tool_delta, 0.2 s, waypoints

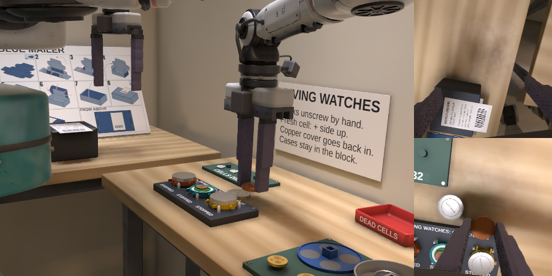R 87 229 747, 0 100 0, 55 0 -84, 37. L -218 97 1092, 0 100 0, 78 0 -62, 128. Base. Camera 277, 1 20 98, 100 -3 0

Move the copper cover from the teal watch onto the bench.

R510508522499501500495 L500500500 B500500500
